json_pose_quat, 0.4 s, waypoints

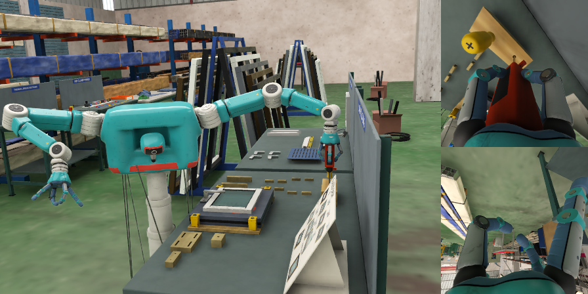R 444 -346 175, 57 0 -82, 58 71 40, 14, tips 0 -14 111, 96 0 109, 0 13 111, -96 0 109. L 226 797 206, 0 -2 -100, 36 93 -2, 35, tips 0 23 122, 24 0 122, 0 -25 122, -24 0 122. Base. Camera 2013 145 712, -97 9 -22, 10 99 -5
{"right": {"position": [0.444, -0.346, 0.175], "rotation": [0.275, 0.362, 0.884, 0.112], "gripper": 0.014, "thumb": [0.000, -0.014, 0.111], "index": [0.096, 0.000, 0.109], "middle": [0.000, 0.013, 0.111], "ring": [-0.096, 0.000, 0.109]}, "left": {"position": [0.226, 0.797, 0.206], "rotation": [0.004, 0.184, 0.983, -0.010], "gripper": 0.035, "thumb": [0.000, 0.023, 0.122], "index": [0.024, 0.000, 0.122], "middle": [0.000, -0.025, 0.122], "ring": [-0.024, 0.000, 0.122]}, "base": [0.000, 0.000, 0.000]}

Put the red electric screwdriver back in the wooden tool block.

{"right": {"position": [0.443, -0.346, 0.175], "gripper": 0.013, "index": [0.097, 0.000, 0.107], "middle": [0.000, 0.014, 0.111], "ring": [-0.096, 0.000, 0.108]}, "left": {"position": [0.225, 0.797, 0.201], "gripper": 0.020, "thumb": [0.000, -0.008, 0.101], "index": [-0.018, 0.000, 0.089], "middle": [0.000, 0.018, 0.089], "ring": [0.018, -0.002, 0.089]}}
